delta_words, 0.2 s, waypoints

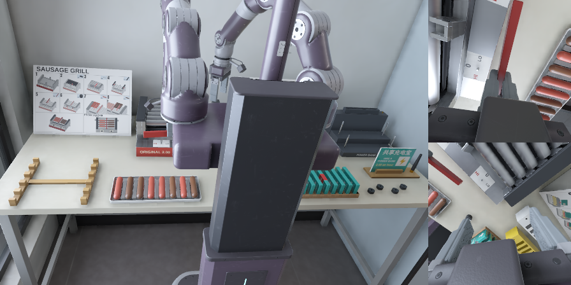R 71 509 1178, 0 100 0, 39 0 92, 94. L -109 656 1082, 0 100 1, 25 1 -97, 9. Base. Camera 1610, 6 53 84, 99 -10 0

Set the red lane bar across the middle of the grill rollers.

R right 0 L right 2 up 43 away 23 tipnear 1 ccw 10 close 9 B500500500
